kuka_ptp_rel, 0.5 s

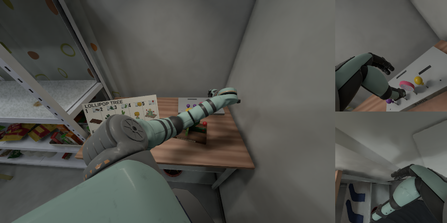R joints -56 35 -8 133 63 -24 78, 168 -225 56, 44 86 -27, 55 -50 -67, 81, tips 13 -10 103, 18 89 104, 3 90 105. L joints 43 25 -9 77 13 -112 102, 608 396 178, 15 30 -94, -46 -82 -33, 47, tips 13 -9 105, 18 -69 105, 3 -69 105. Torso joints 306. Base. Head 56 42. Camera 71 69 640, 37 61 -70, 83 -56 -5

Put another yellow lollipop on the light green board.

L: PTP_REL {A1 5.98, A2 1.27, A3 -5.48, A4 -22.49, A5 -2.97, A6 19.03, A7 -0.17}
L: GRIP(47.6)
